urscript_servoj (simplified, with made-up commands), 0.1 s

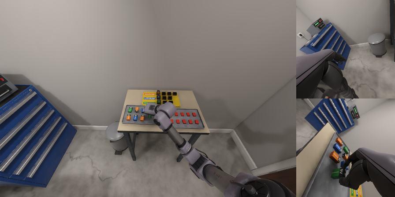R joints 13 19 115 17 -77 -29, 557 -367 49, 30 -34 -89, 86 49 11, 12, tips 14 26 125, 22 64 126, 5 44 72, -11 40 64, -27 38 58. L joints -5 11 132 8 -90 8, 414 301 -9, 0 0 -100, -100 0 0, 96, tips 15 12 123, 26 -105 124, 5 -106 125, -16 -106 122, -40 -102 103. Torso joints 388. Base. Head -41 45. Camera 221 -54 655, 53 -47 -70, -66 -75 0
right: servoj([0.2308, 0.3361, 2.0054, 0.3034, -1.3464, -0.5034])
right: rq_move(222)
right: set_thumb([0.014, 0.026, 0.125])
right: set_index([0.022, 0.064, 0.126])
right: set_middle([0.005, 0.044, 0.072])
right: set_ring([-0.011, 0.040, 0.064])
right: set_little([-0.027, 0.038, 0.058])
left: servoj([-0.0910, 0.2001, 2.3121, 0.1477, -1.5653, 0.1350])
left: rq_move(0)
left: set_thumb([0.015, 0.012, 0.123])
left: set_index([0.026, -0.105, 0.124])
left: set_middle([0.005, -0.106, 0.125])
left: set_ring([-0.016, -0.106, 0.122])
left: set_little([-0.040, -0.102, 0.103])
set_torso([0.388])
set_base([0.000, 0.000, 0.0000])
set_head([-0.7219, 0.7811])

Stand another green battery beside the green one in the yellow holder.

right: servoj([0.2355, 0.3560, 2.0062, 0.3271, -1.3487, -0.4951])
right: rq_move(231)
right: set_thumb([0.015, 0.029, 0.124])
right: set_index([0.022, 0.061, 0.125])
right: set_little([-0.027, 0.038, 0.059])
left: servoj([-0.0908, 0.1981, 2.3118, 0.1465, -1.5653, 0.1337])
set_base([0.000, 0.000, -0.0001])
